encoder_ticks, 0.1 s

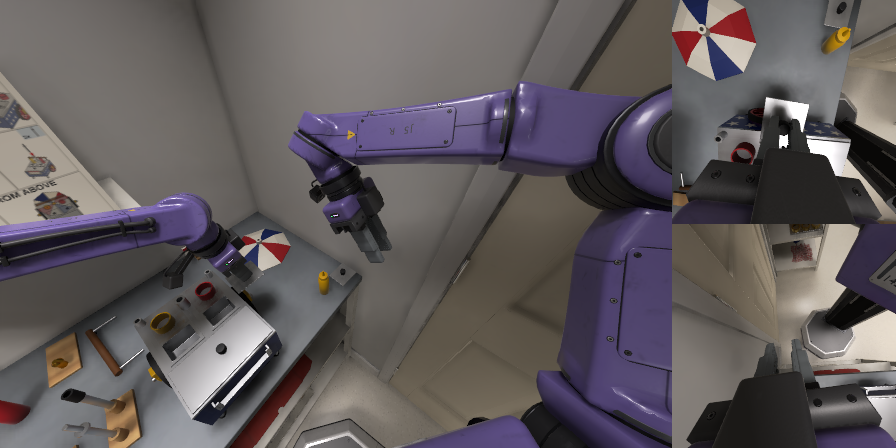R joints 145 19 52 97 87 146 -50, 373 -147 345, -41 -41 -81, -71 71 0, 23. L joints 137 40 46 112 -42 -67 18, 486 138 204, 14 -17 -98, -81 -59 -1, 16. Torso joints 753. Base. Head -12 43. Camera 131 -17 654, 71 -15 -68, -21 -98 0
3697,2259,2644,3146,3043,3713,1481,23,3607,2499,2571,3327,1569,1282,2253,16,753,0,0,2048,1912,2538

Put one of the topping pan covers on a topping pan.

3695,2260,2645,3147,3043,3711,1485,23,3683,2622,2490,3445,1514,1269,2288,0,754,0,0,2048,1912,2538
